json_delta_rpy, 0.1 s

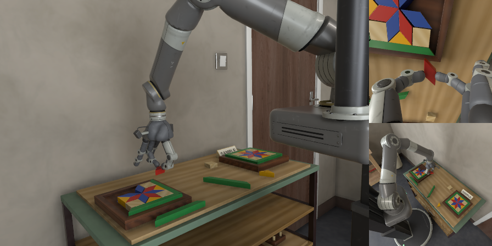R 517 348 887, 1 0 -100, 94 34 1, 21, tips 0 -24 158, 30 111 168, 0 20 160, -30 111 167. Base. Camera -400 635 1182, 91 -39 -14, -40 -92 -5

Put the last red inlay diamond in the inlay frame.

{"arm": {"position": {"x": -7.3, "y": 11.7, "z": -0.3}, "rotation": {"roll": 0.0, "pitch": -0.1, "yaw": 8.8}, "grip": 0.04}}
